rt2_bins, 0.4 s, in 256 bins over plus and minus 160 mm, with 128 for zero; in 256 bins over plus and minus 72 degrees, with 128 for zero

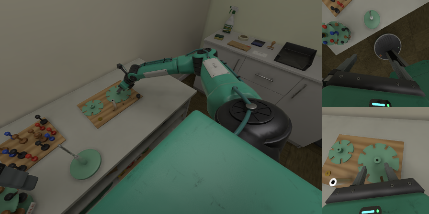R 757 -337 83, 60 25 -76, 39 -92 0, 54. L 336 122 430, 0 0 -100, -61 -79 0, 110. Base. Camera 109 -56 688, 44 -45 -78, -71 -70 0

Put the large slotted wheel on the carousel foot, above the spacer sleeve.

0 137 129 118 128 128 127 130 128 128 128 128 128 128 0 128 128 128
